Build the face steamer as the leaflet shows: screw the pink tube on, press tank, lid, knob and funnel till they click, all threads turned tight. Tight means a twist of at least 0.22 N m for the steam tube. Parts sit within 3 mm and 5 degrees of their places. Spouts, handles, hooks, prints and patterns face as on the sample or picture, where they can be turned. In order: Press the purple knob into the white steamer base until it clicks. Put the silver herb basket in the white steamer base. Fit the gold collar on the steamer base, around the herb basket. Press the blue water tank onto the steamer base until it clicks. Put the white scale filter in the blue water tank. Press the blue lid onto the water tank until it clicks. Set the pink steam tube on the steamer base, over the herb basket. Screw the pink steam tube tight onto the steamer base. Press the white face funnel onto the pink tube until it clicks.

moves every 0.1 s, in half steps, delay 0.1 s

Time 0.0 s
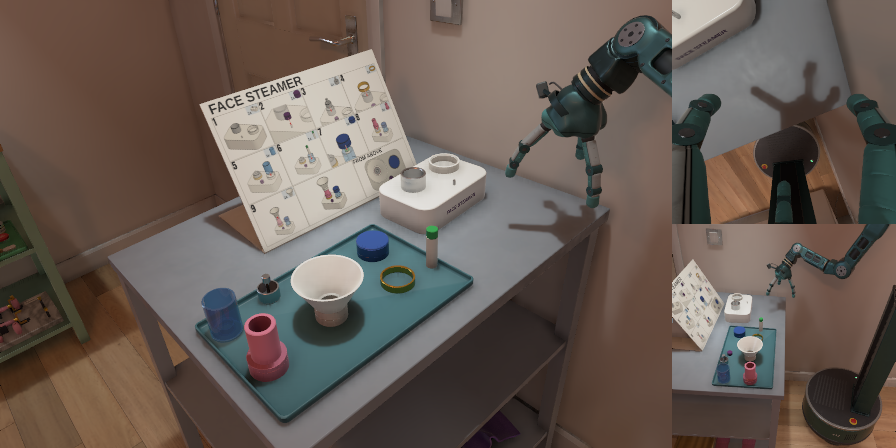C534 R590618459498599510597504478148t500416653i573542653m427542653e621567384

hold
B500500503
B500500512
B500500526
R498500498 B500500539
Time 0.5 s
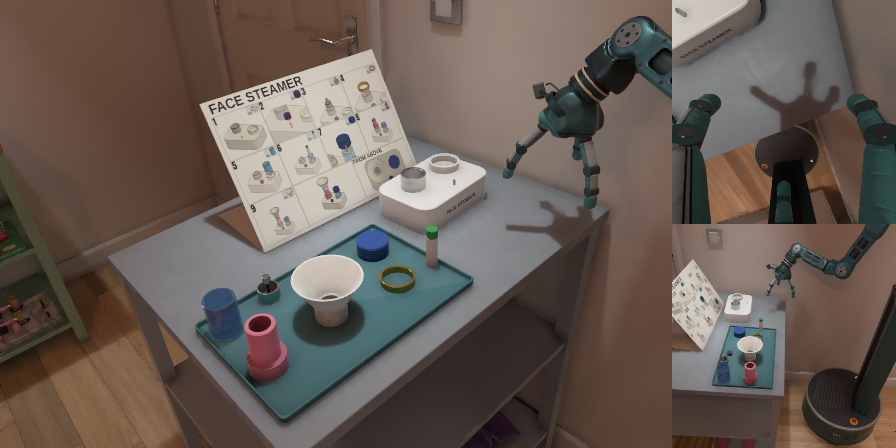C534 R586618457498599510598504481148t500416653i573542653m427542653e620567384

B500500550
B500500559
B500500566
R498500498 B500500572
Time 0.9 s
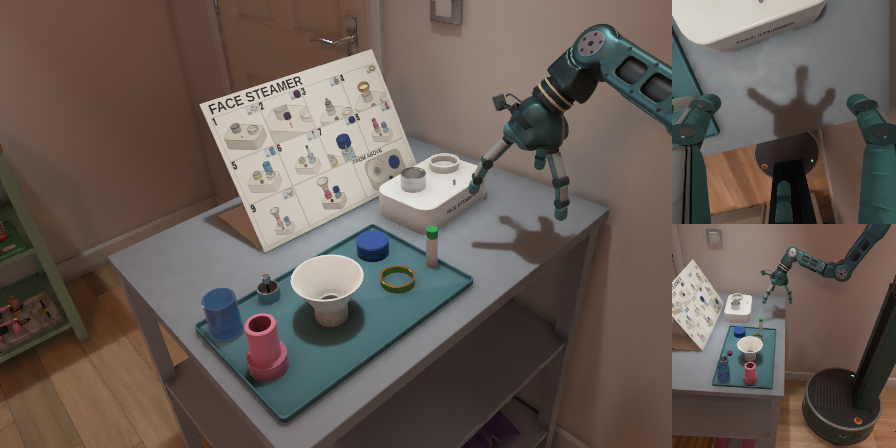C534 R566618447496599509600504498148t500416653i573542653m427542653e611567380

B500500575
B500500578
B500500577
B500500574
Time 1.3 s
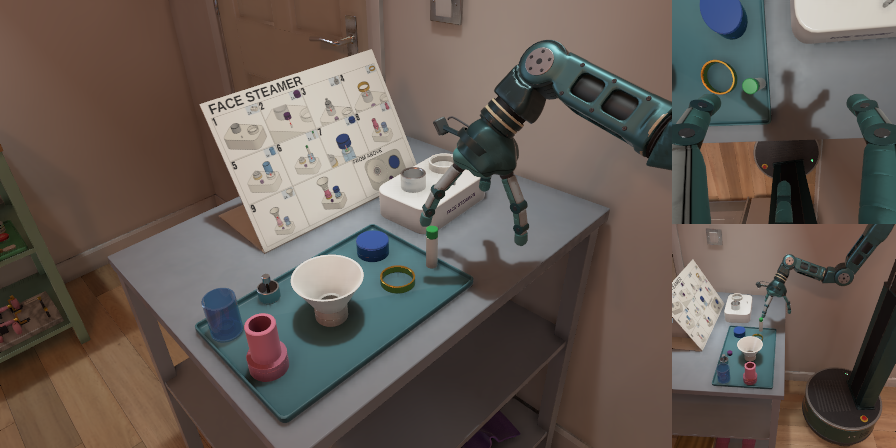C534 R542618427494599508598504521148t500416653i573542653m427542653e602567373

B500500569
B500500563
B500500554
R500500502 B500500543
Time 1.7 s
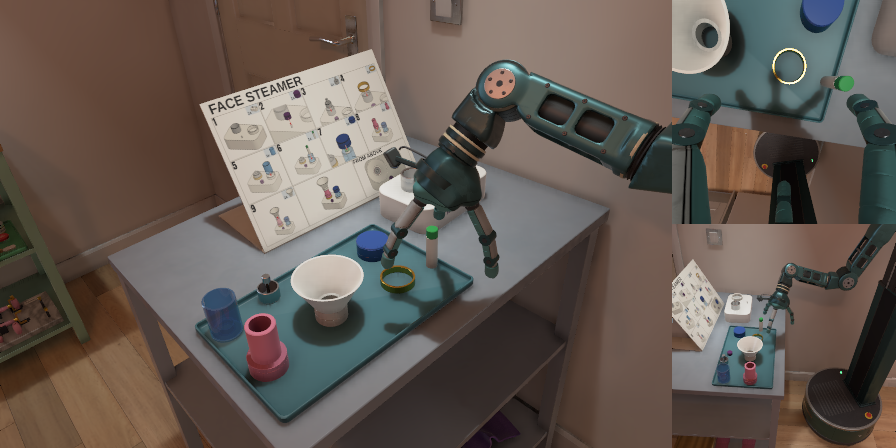C534 R526618408493599507592504539148t500416653i573542653m427542653e595567366

B500500532
R501498504 B500500519
hold
R502500502 B503500493
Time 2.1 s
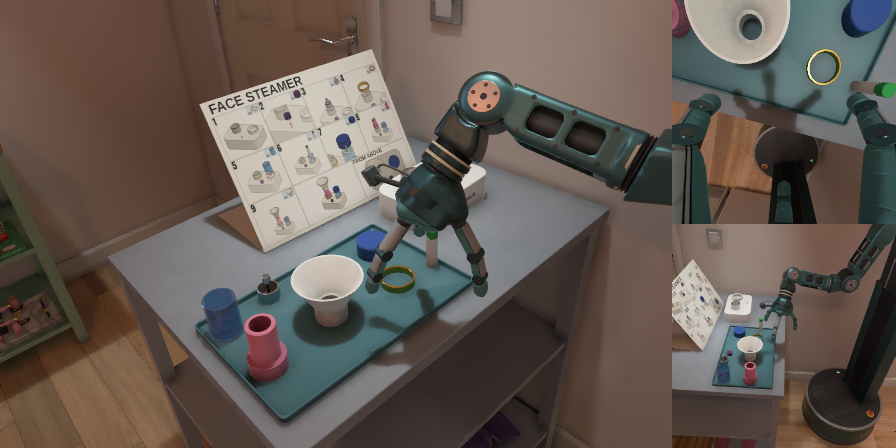C534 R522618401492599507589504545148t500416653i573542653m427542653e593567364

B507500480
B512500467
R497502505 B516499456
B520499446
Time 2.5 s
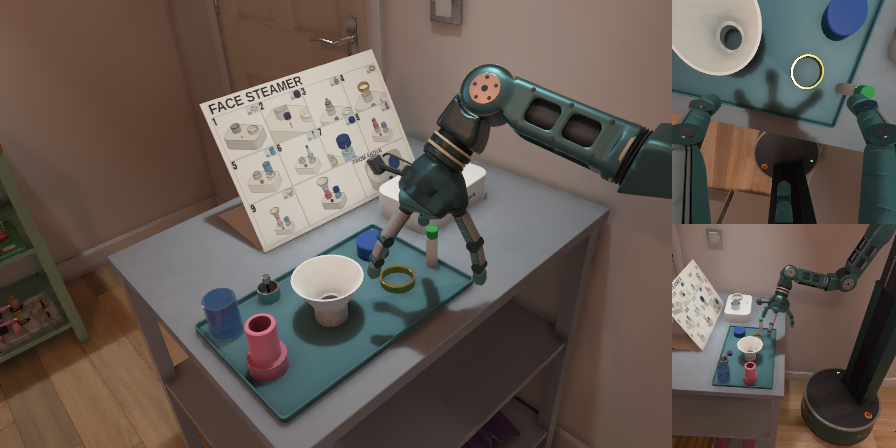C534 R524618412493599507593504537148t500416653i573542653m427542653e592567370

R501500504 B523499437
B526498431
R502500502 B528498425
B529498424
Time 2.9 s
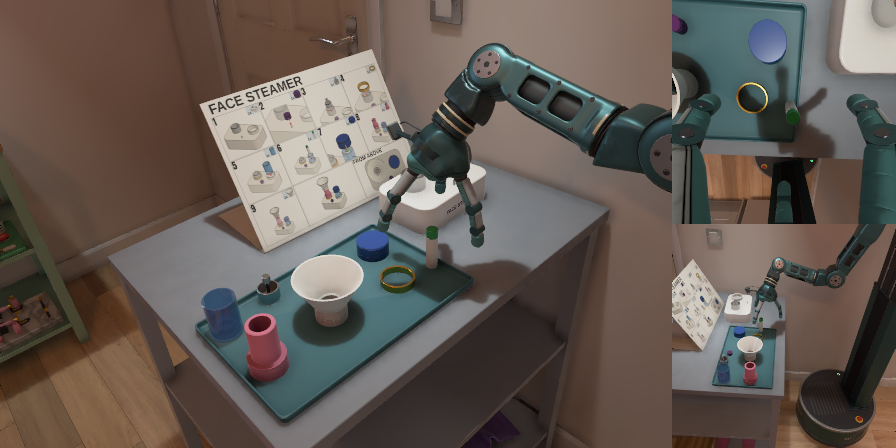C534 R533618440494599509598504518148t500416653i573542653m427542653e591567383

B529498423
B528498425
B526498428
B524498434
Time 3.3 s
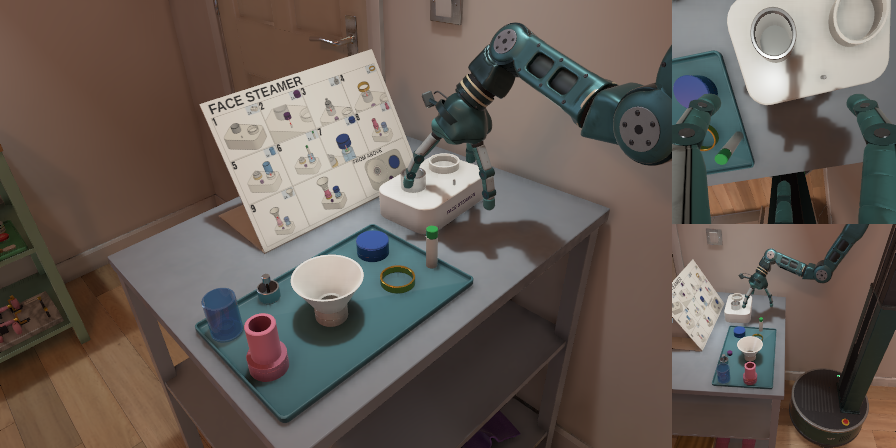C534 R549618467497599509600504495148t500416653i573542653m427542653e592567399

B522498442
B519499452
B515499463
R498500498 B510499474
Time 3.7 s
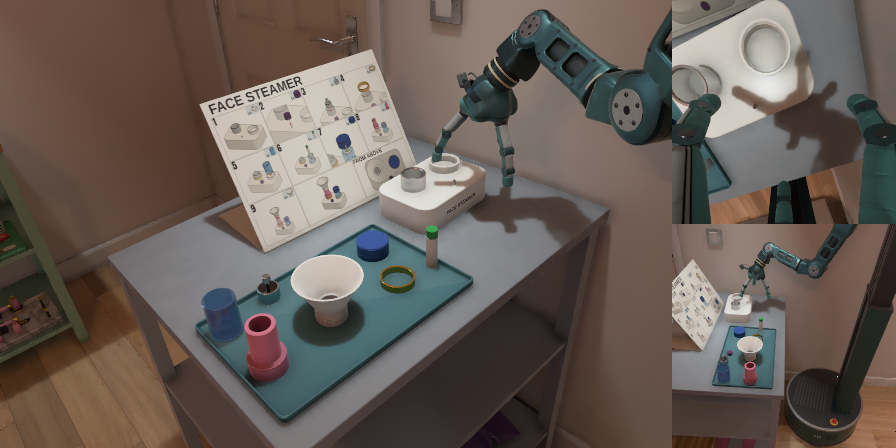C534 R563618483498599510598504480148t500416653i573542653m427542653e595567409

B505499485
R497498497
hold
hold
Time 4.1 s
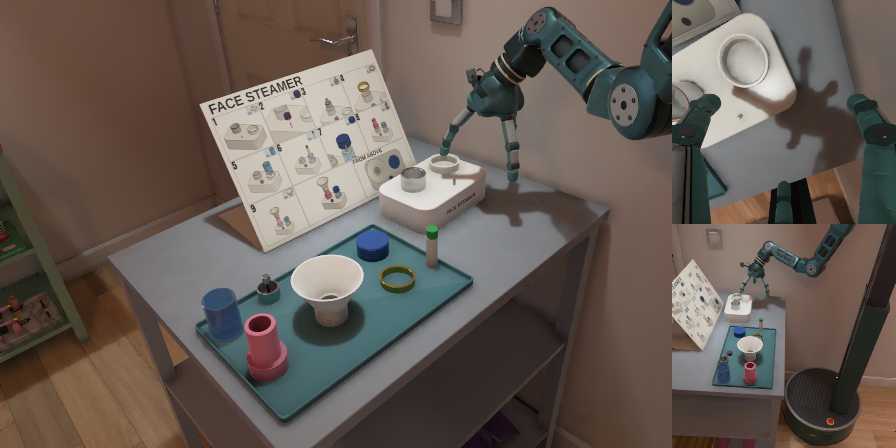C534 R565618485498599510597504477148t500416653i573542653m427542653e596567411

R500500500
hold
hold
hold
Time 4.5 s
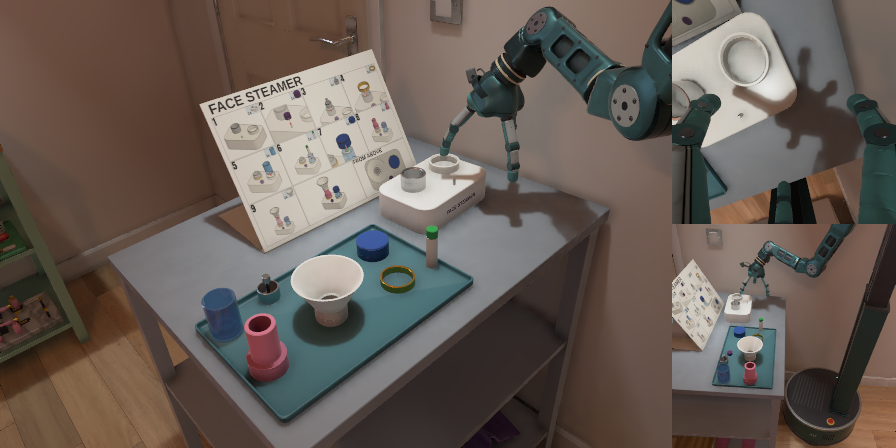C534 R565618485498599510597504477148t500416653i573542653m427542653e596567411

hold
R490480492502496500500t500503500i498499500m502499500 B500500500
R476462485504490501500t500508500i493496500m507496500
R455452473509482502500t500512500i490494500m510494500
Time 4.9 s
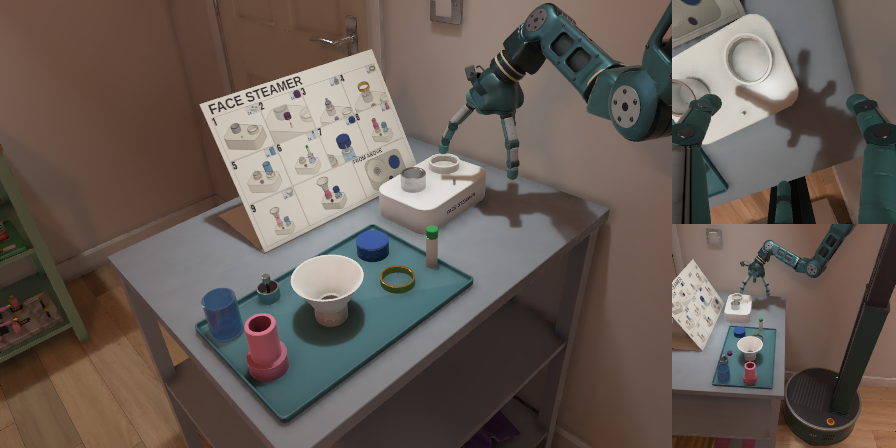C534 R562614483498599512598505481145t500419653i570540653m430540653e595568410

R438448461513478505500t500510500i490494500m510495500
R430452452518474506500t500508500i491495500m509495500
R430458452520474508500t500505500i491495500m509495500
R431462456521472510500t500505500i491495500m509495500
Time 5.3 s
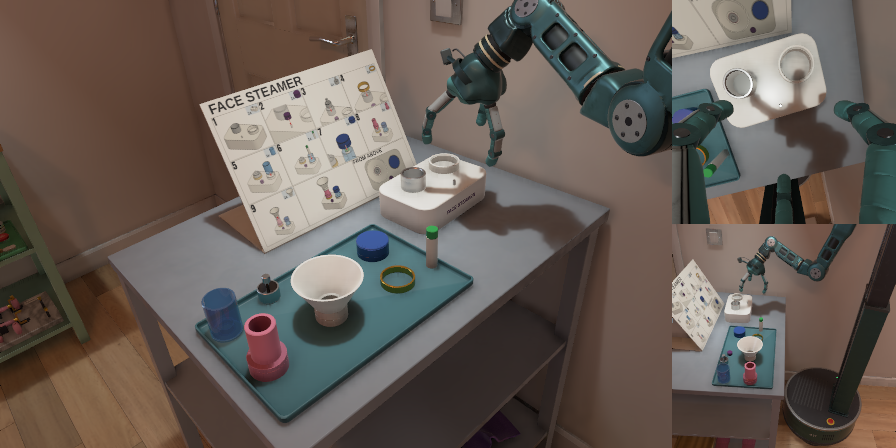C534 R548604475491597523600510500118t500431653i558533653m442533653e593570402

R431464458521472510500t500506500i491495500m509495500
R431466456516470509500t500507500i491495500m509495500
R428466455512468508500t500508500i490494500m510494500
R424464454509466502500t500508500i490494500m510494500
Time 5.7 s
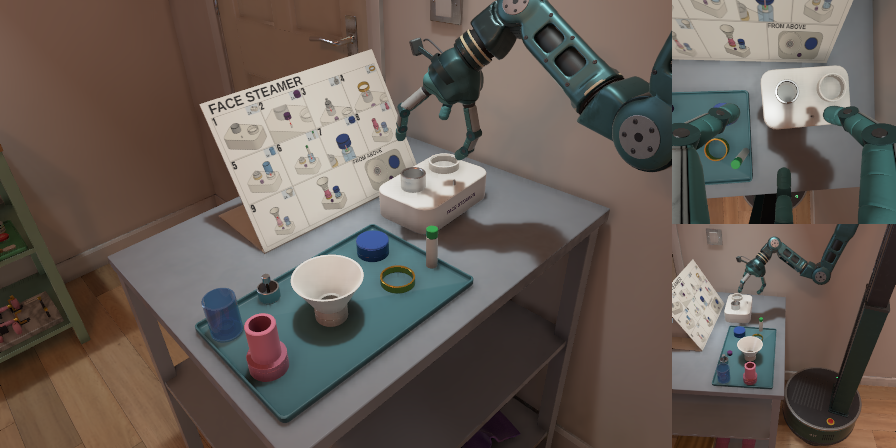C534 R532596465479592532596514523096t500439653i547527653m453527653e592571398

R420462453504464499500t500508500i490494500m510494500
R420464453502464498500t500508500i490494500m510494500
R420464454501464496500t500508500i491495500m509495500
R422464454498464492500t500510500i495497500m505497500
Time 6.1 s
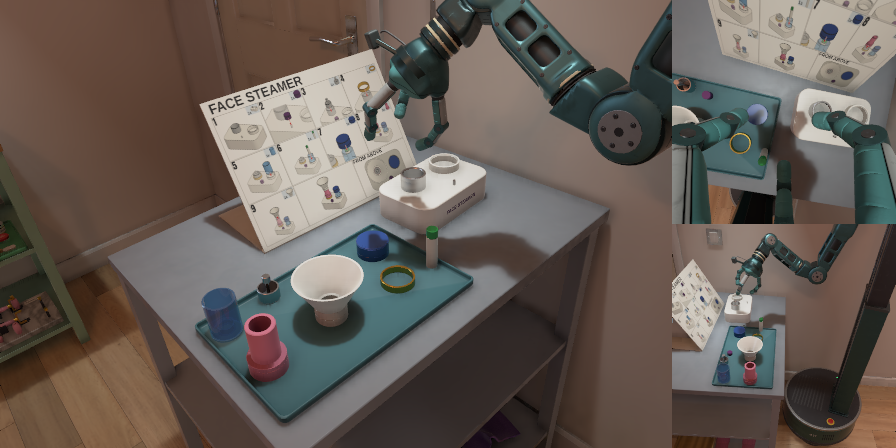C534 R515588455472592528587511548072t500449653i535520653m465520653e583568402

R422462454496466491500t500512500i497498500m504498500
R425464458493468487500t500504499i498499499m502499499
R430468461490470484500t500510497i484491495m516491495
R432470462487472480500t500503500i499500500m501500500
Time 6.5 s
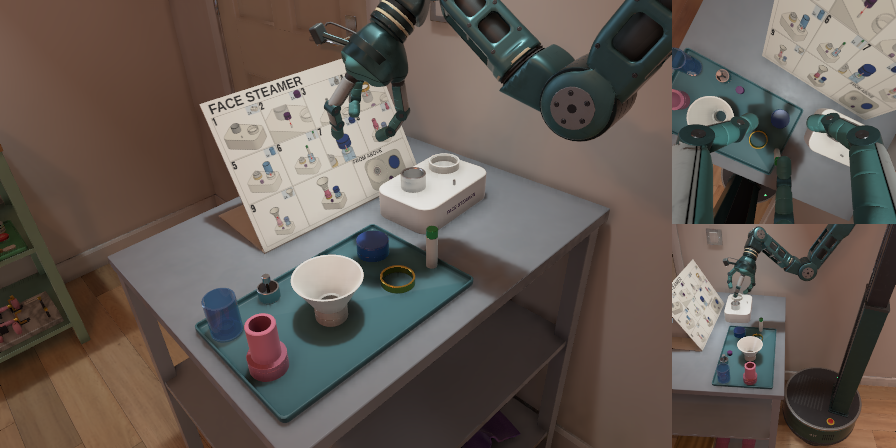C534 R499581445476595518573506568056t500459652i530517652m470517652e568560410

R432472462487476478500t500507499i493496498m507496498
R432472462488476476500t500500501i507504502m493504502
R430472461488476476500
R427474457489478480500t500499501
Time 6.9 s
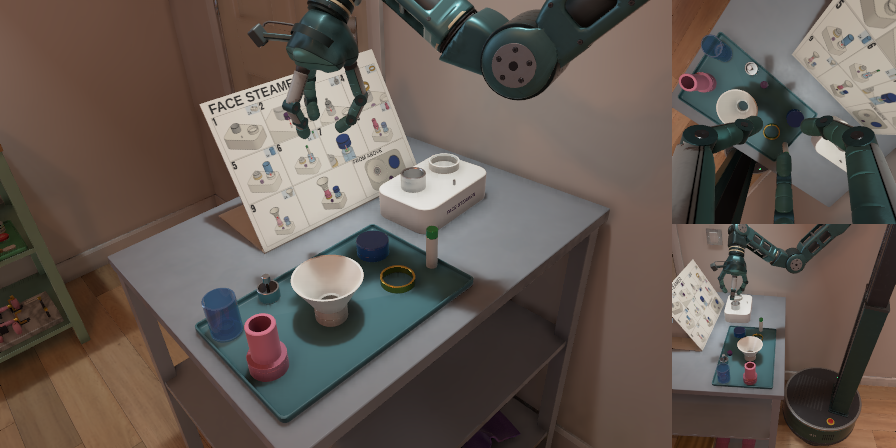C534 R484575437491599506560501580052t500464652i529517652m471517652e550546414

R427482457490480484500
R443496466493484489500
R462508478497490495500
R483510489
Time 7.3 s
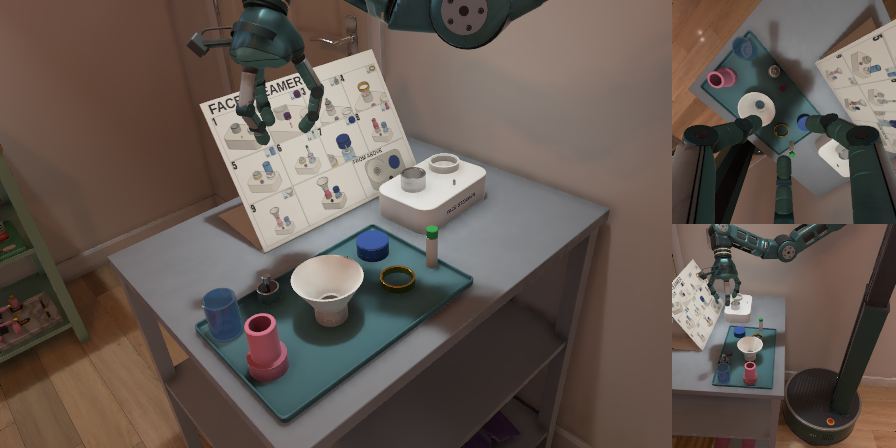C534 R472574429501600500550499586056t500463652i531518652m469518652e537532414

R497504497498498502500
hold
hold
hold
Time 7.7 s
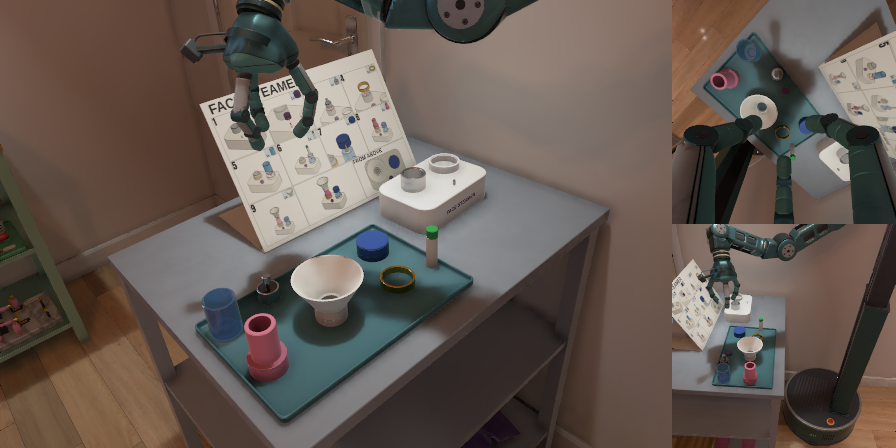C534 R472574429500600500550500587056t500463652i531518652m469518652e537532414

R500506500e498504500
R500516500e498516500
R500528500e498528500
R500538500e500538500
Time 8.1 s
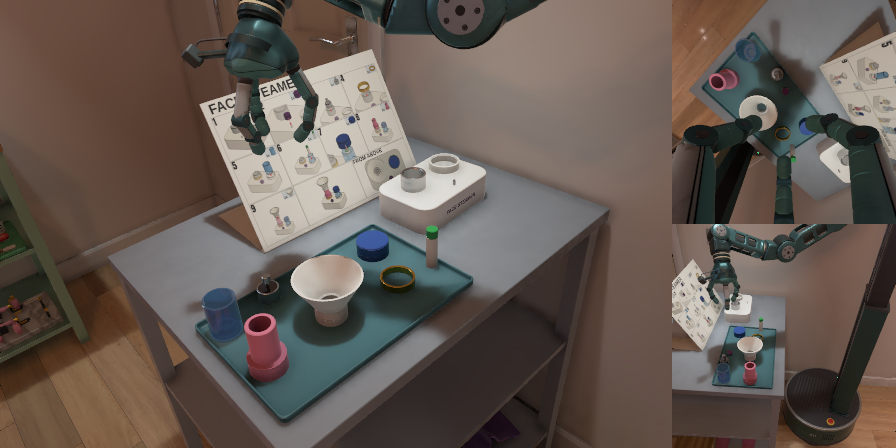C534 R471578429500600500550500587056t500463652i531518652m469518652e537535414

R500548500e500542498
R500552500e500542498
R500542500e500540500
R500538500e500540500
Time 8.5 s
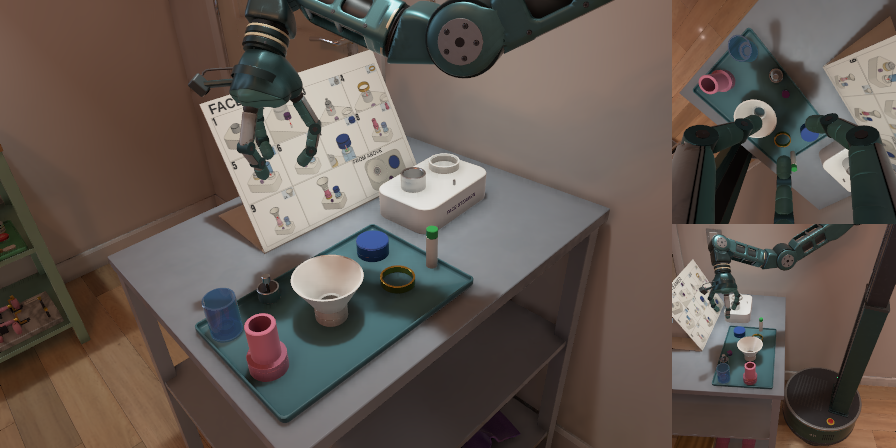C534 R471588429500600500550500587056t500463652i531518652m469518652e537544414

R500538500e500540500
R500542502e500540500
R500540500e500540500
R500540500e500540500
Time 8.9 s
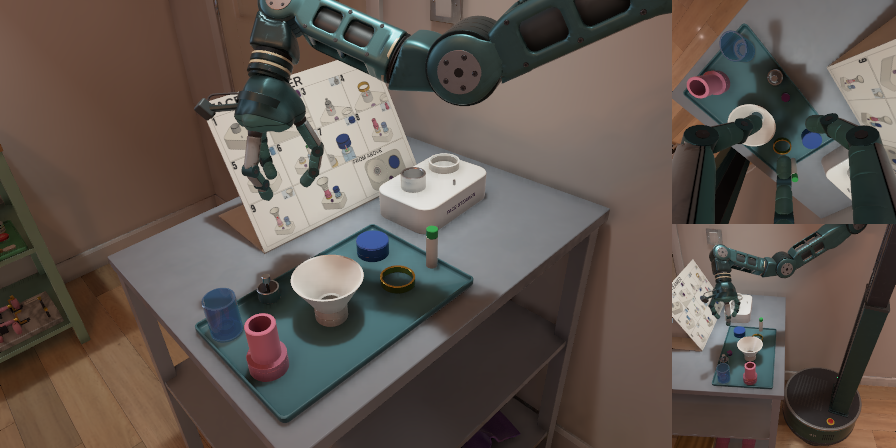C534 R471596429500600500550500587056t500463652i531518652m469518652e537553414

R502538500e498540500
R502538500e500540500
R500536500e498538500
R500538500e498538500
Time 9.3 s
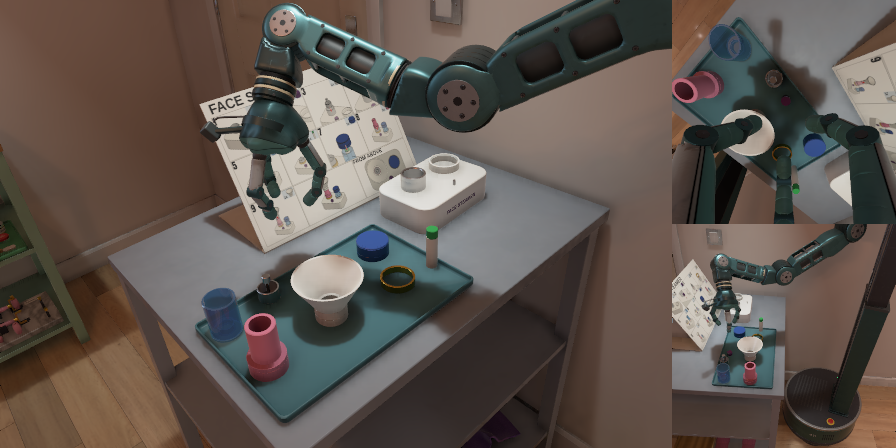C534 R471605429500600500550500587056t500463652i531518652m469518652e537562414

R500538500e498538500
R500540500e500538500
R500536500e498538500
R500538500e498540500
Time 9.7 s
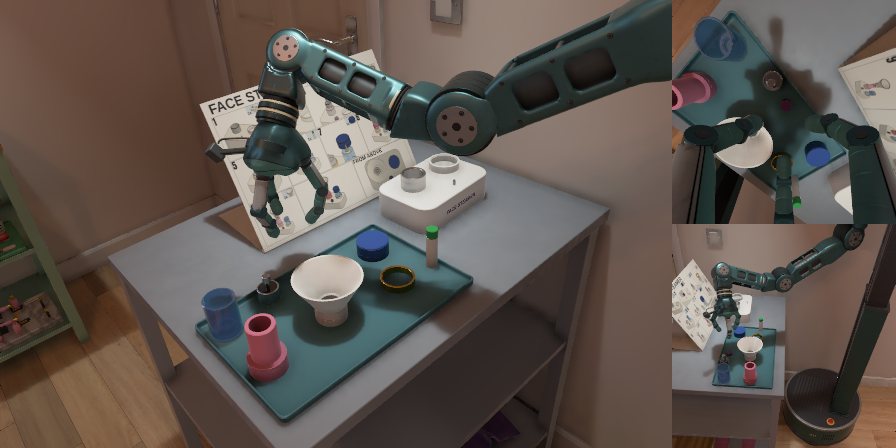C534 R471613429500600500550500587056t500463652i531518652m469518652e537570414

R500534500e498540500
R500526500e498536500
R500514500e498522500
hold
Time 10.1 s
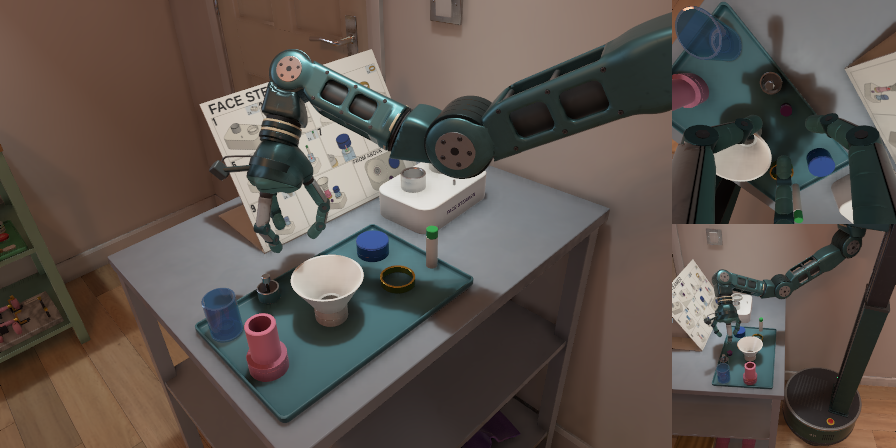C534 R471619429500600500550500587056t500463652i531518652m469518652e537577414

hold
hold
hold
hold
R502518502502498500500t500505500i496498500m504497500
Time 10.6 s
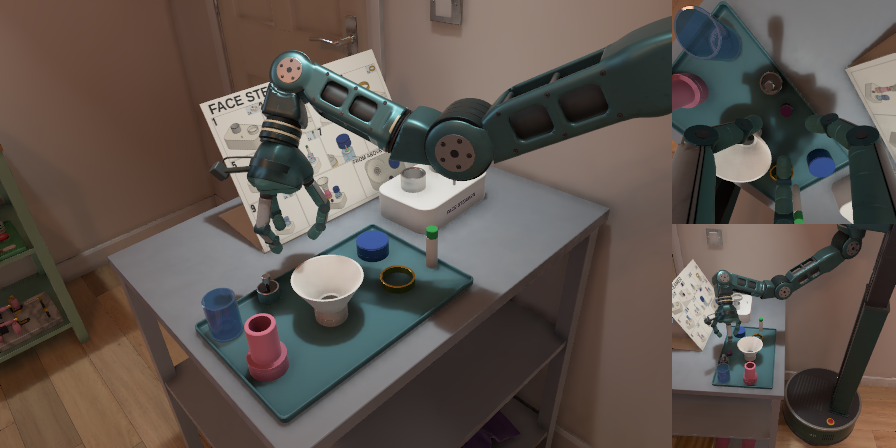C534 R471619429500600500550500587056t500463652i531518652m469518652e537577414

R505534503502496500500
R505546505500496500500t500505500i496497500
R505552505500496500500t500505500i496497500m504497500
R505556503500496500500t500505500i496498500m504498500
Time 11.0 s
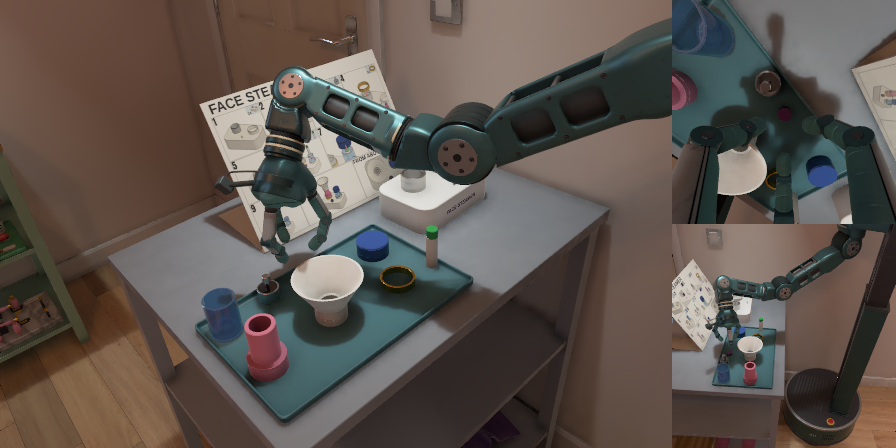C534 R472628429500600500547500588045t500469652i527516652m473516652e538579414

R503554503t500505500i496498500m504498500
R502550502500498500500t500505500i496498500m504497500
R500544500t500505500i496498500m504498500
R500536500t500505500i496498500m504497500
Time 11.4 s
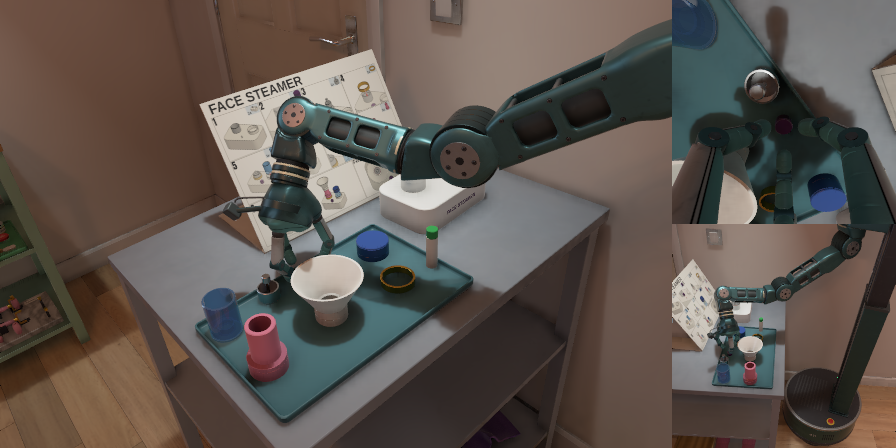C534 R473639430500600500546500589034t500476652i523513652m478513653e539580414

R500526500t500505500i496497500m504497500
R500516500t500505500i496497500m504497500
R500508500t500505500i496497500m504497500
Rt500505500i496497500m505497500
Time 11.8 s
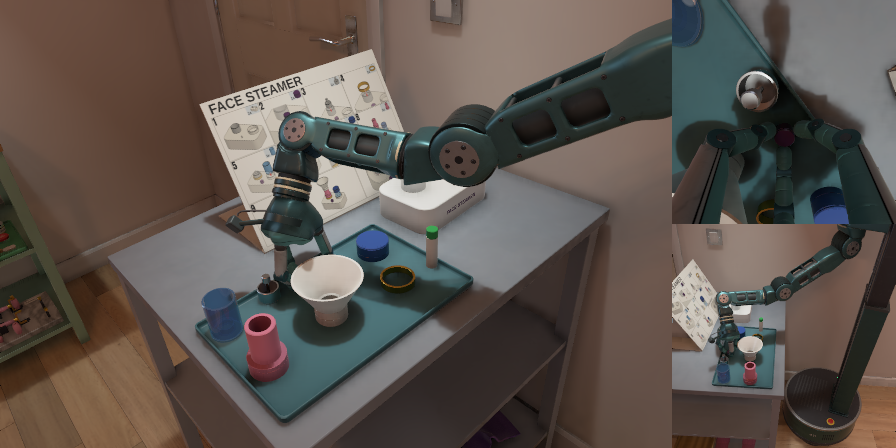C534 R473643430500600500546500589023t500482653i518510653m482510653e539579414

Rt500505500i495497500m505497500
Rt500514492i482489489m518489489
Rt500528482i465480472m534480472
Rt500537471i456475454m544475454
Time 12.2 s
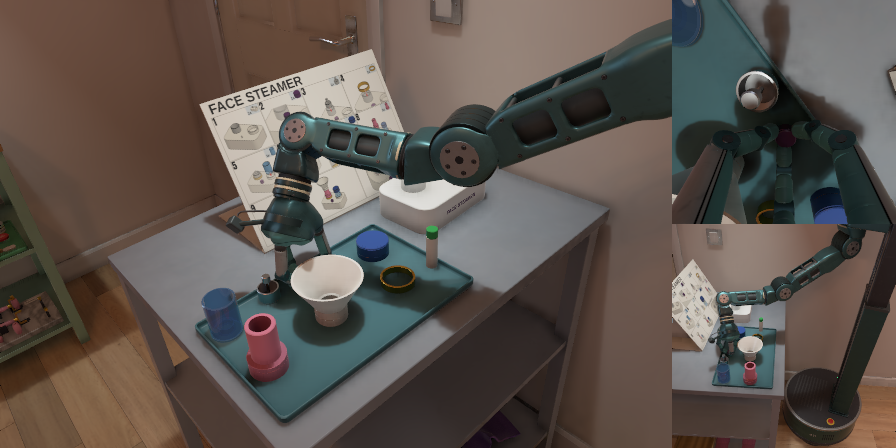C534 R473643430500600500546500589017t500485652i516509652m485509652e539579414

Rt500535473i457475456
hold
R500498500t500532475
R500492502t500532476
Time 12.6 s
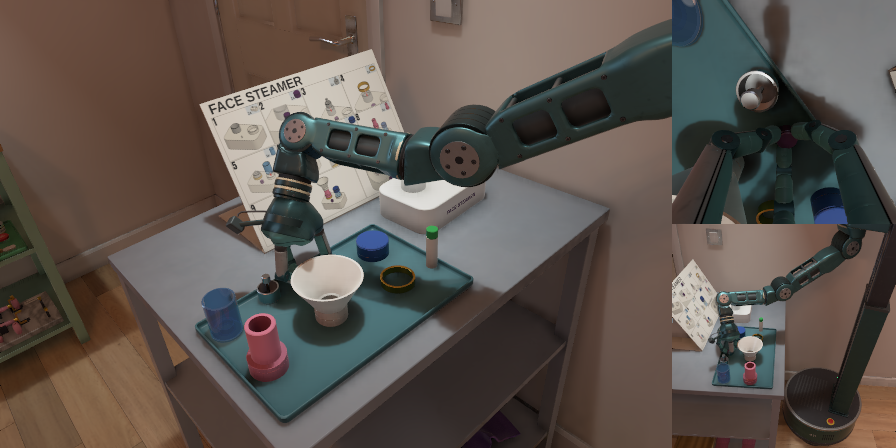C534 R473643430500600500546500589016t500487650i516509652m485509652e539579414

R502472502500504500500
R505450505501510504500
R517440513504518509500
R531438520506524517500
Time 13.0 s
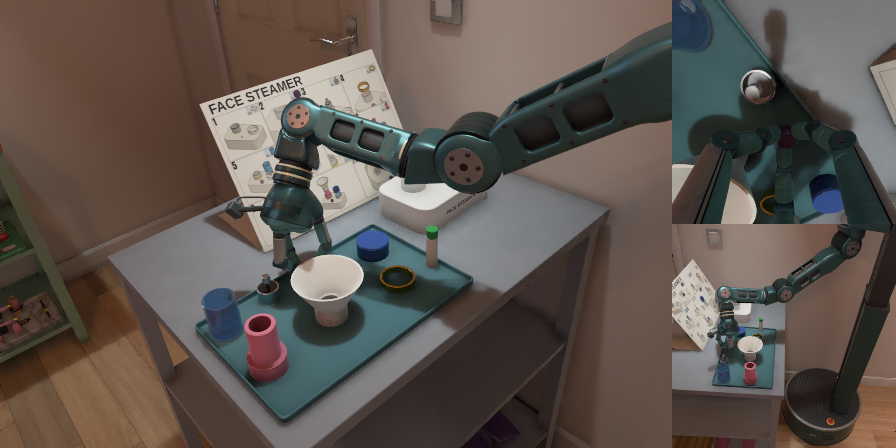C534 R474634431497600502552500585016t500487650i516509652m485509652e542585413

R543448525507526521500
R548460530508526525500
R550472532508526525500
R553478533508528525500t500531477i456476456m544476455
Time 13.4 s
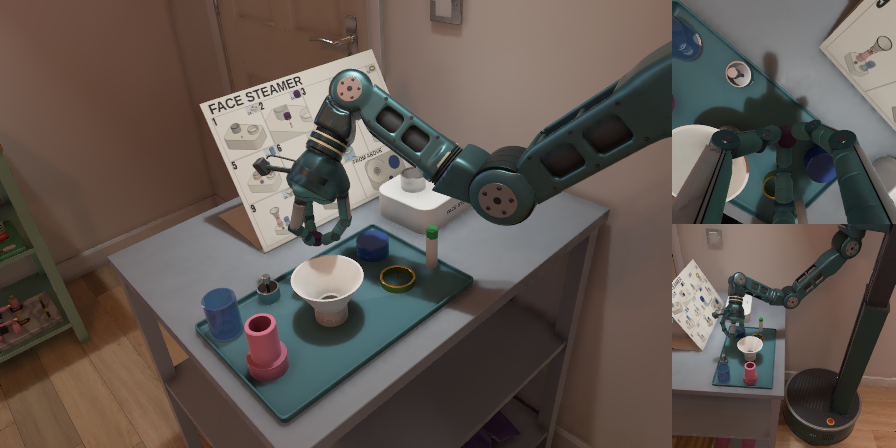C534 R483624437480597510567507574016t500487650i516509652m485509652e556598411

R553482533508530525500i456476455m544476455
R553486535507530523500i456476455m544476454
R556490539504532520500i456476455m544476454
R558492540501534514500i456476455m544476454
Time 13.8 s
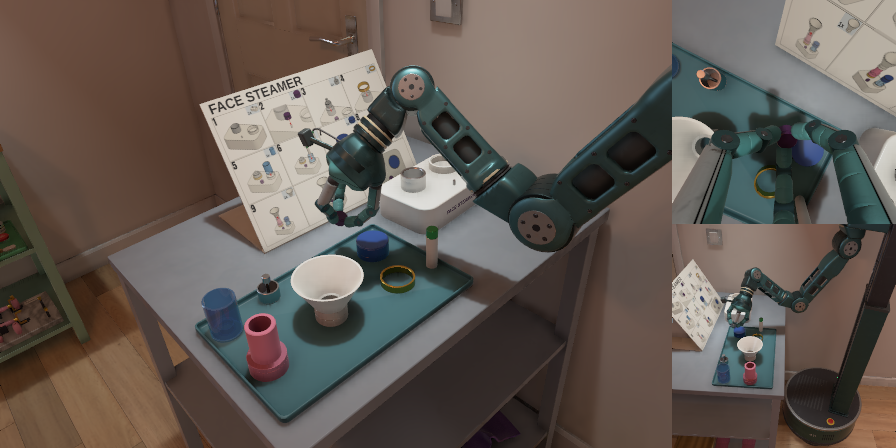C534 R495621445467592520580516558016t500487650i516509652m485509652e570607408

R559492542496536511500i456476455m544476454
R559494544494538508500i456477455m544476454
R561496544493538504500i456477455m544477454
R561496544493538504500t500531478i456477455m544477454
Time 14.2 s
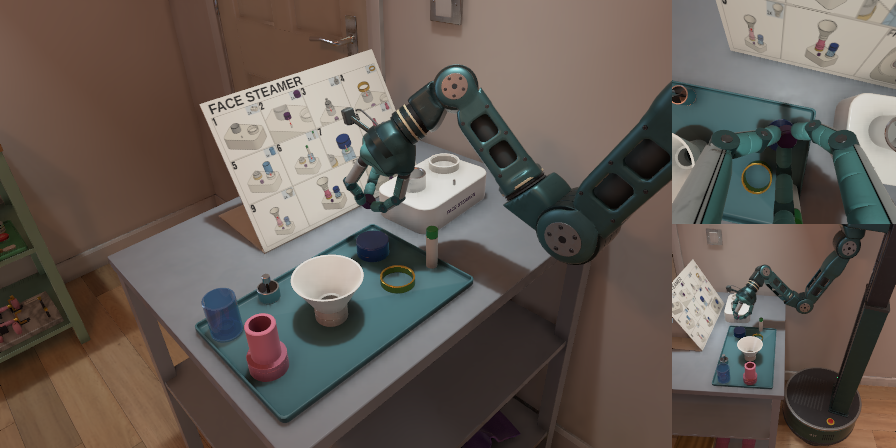C534 R508619455468591526592523533016t500487650i516509652m485509652e578611406

R559496542492536502500i456477455m544477454
R559496542489536498500i456477455m544477455
R557496543487536495500i456477455m544477455
R554496541484534491500i456477455m544477454
